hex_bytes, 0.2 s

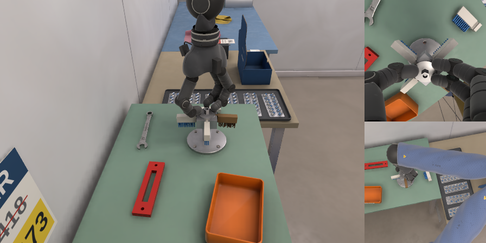R 39 380 558, 0 100 -1, 82 1 57, 20, tips 0 -22 158, 15 20 160, -15 21 160. Base. Camera 1360, -3 59 80, 100 5 0

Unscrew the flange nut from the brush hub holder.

7FD8268058017FACA8DE0800800800800800800800800800800800800
